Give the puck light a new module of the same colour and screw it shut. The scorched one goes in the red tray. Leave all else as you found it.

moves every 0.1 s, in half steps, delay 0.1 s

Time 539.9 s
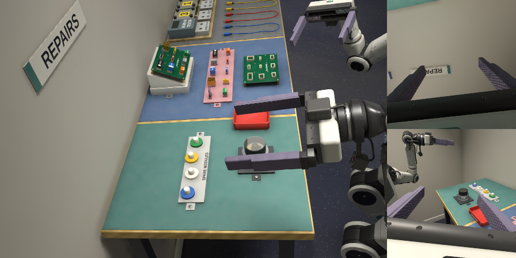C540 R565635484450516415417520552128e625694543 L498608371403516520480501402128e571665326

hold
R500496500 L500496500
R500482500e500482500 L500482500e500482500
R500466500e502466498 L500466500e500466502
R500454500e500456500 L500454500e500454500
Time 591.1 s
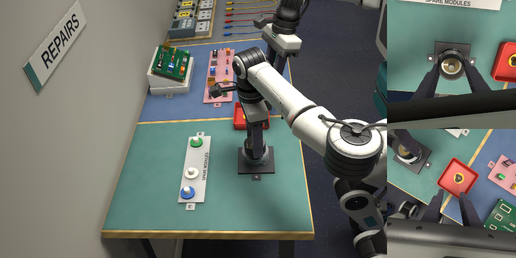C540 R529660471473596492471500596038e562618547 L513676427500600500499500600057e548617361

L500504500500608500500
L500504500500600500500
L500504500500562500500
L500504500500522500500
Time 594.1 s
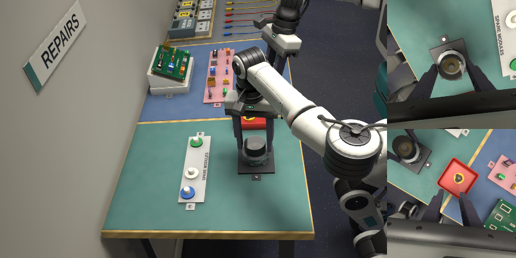C540 R529660471473596492471500596038e562618547 L513676427500600500402500520068e548617361

L500500500500394500500
L500500500500394500500
L500500500500394500500
L500500500500394500500
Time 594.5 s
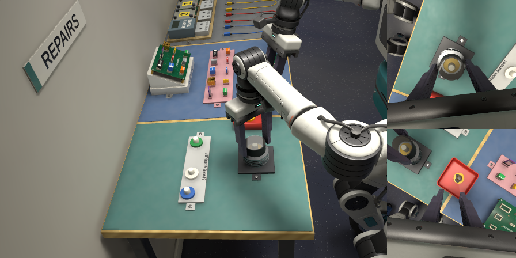C540 R529660471473596492471500596038e562618547 L513676427500600500419500442068e548618362

L500500500500394500500
L500500500502392501500
L502500501502394501500
L500502500500394500500
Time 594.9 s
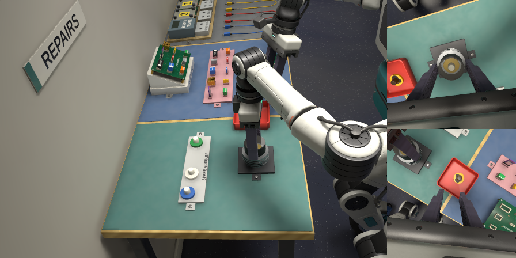C540 R529660471473596492471500596038e562618547 L513676427500600500487500401068e548618361

L500502500500394500500
L500500500500394500500
L500500500500394500500
L500500500500394500500
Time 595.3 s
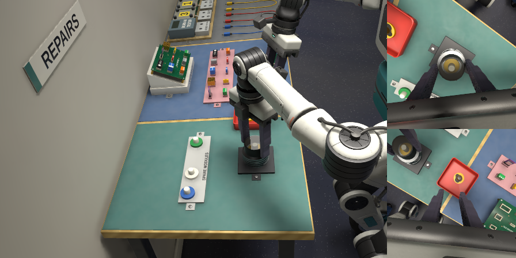C540 R529660471473596492471500596038e562618547 L513676427499600500564500423068e548619361

L500500500501392498500
L500500500501392498500
L500500500500410500500
L500500500500454500500
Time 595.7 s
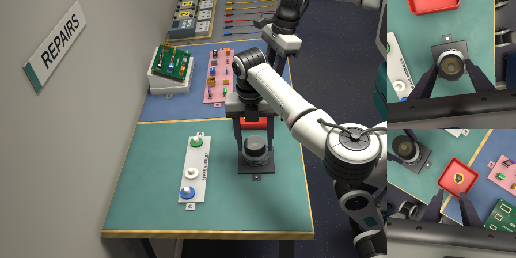C540 R529660471473596492471500596038e562618547 L513676427500600500600500495068e548619362

L500500500500488500500
hold
hold
L500498500500500500460
L500498500500500500460
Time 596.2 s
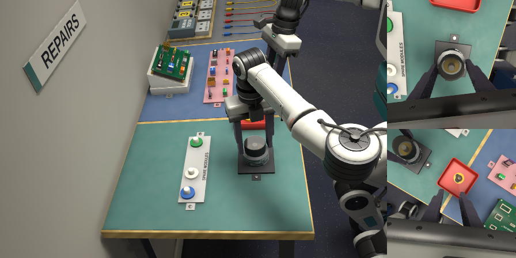C540 R529660471473596492471500596038e562618547 L513676427500600500599500516068e548620362

L500500500500500500460
L500500500500500500460
L500500500500500500490
L500500500500500500490
L500500500500518500490
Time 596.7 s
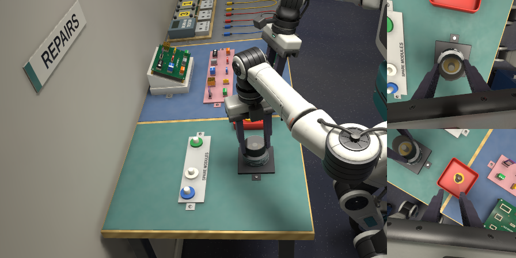C540 R529660471473596492471500596038e562618547 L513676427500600500599500516057e548619362

L500500500500560500500
L500502500500594500500
L500502500500604500500
L500502500500606500500
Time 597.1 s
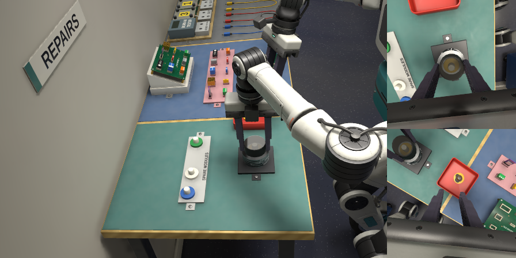C540 R529660471473596492471500596038e562618547 L513676427500600500597500475057e548619362

L500502500500608500500
L500502500500606500500
L500502500500606500500
L500502500500608500500
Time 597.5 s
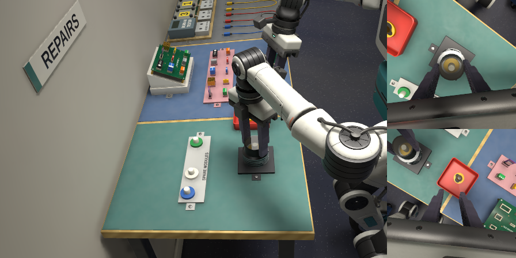C540 R529660471473596492471500596038e562618547 L513676427500600500548500412057e548619362

L500502500500608500500
L500502500500606500500
L500502500500606500500
L500502500500606500500
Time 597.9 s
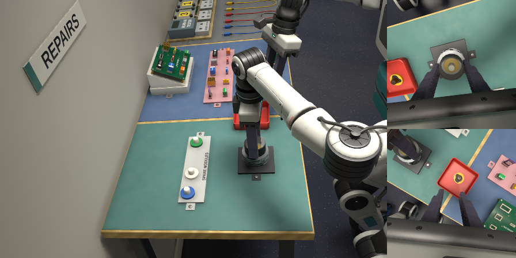C540 R529660471473596492471500596038e562618547 L513676427500600500468500405057e548618362

L500502500500606500500
L500502500500608500500
L500502500500608500500
L500502500500606500500
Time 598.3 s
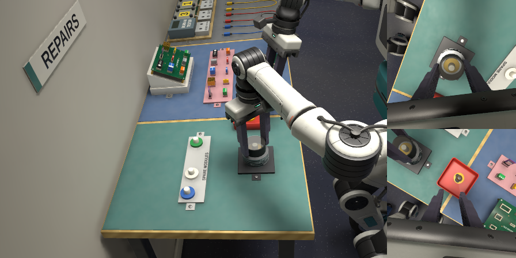C540 R529660471473596492471500596038e562618547 L513676427500600500409500459057e548618362

L500502500500606500500
L500502500500606500500
L500502500500606500500
L500502500500608500500
